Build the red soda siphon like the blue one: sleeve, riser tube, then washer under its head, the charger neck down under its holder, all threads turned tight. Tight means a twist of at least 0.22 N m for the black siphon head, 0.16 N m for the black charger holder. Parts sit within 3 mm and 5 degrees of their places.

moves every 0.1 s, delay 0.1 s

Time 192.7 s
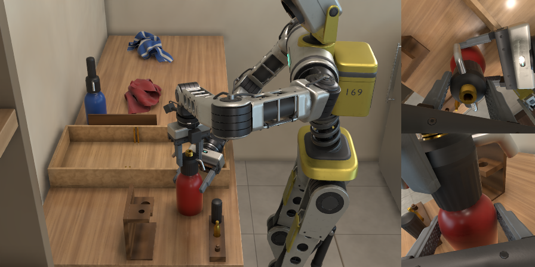C532 R494747573452536420414500551079e547723684 L496727576500600500596500528052e520653510

L501501499500556500500e500501500
L501501499500556500500
L501501499500556500500
L500501500500555500500e500500500
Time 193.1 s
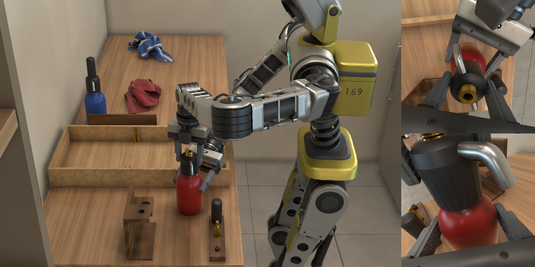C532 R494747573452536420414500551079e547722684 L496727576500600500585500448052e520654510

L500501500500554500500
L500501500500552500500
L500501499500544500500
L500500499500536500500e500498501
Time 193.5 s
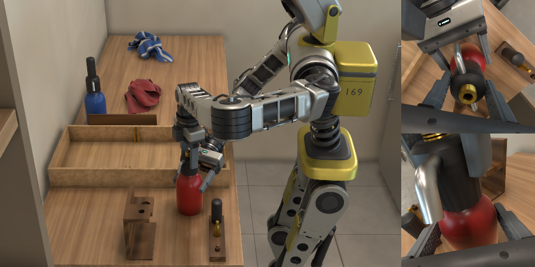C532 R494747573452536420414500552079e547723684 L496727576500600500528500404052e519654510

L500500500500526500500
L500500500500518500500
L500500500500510500500
hold
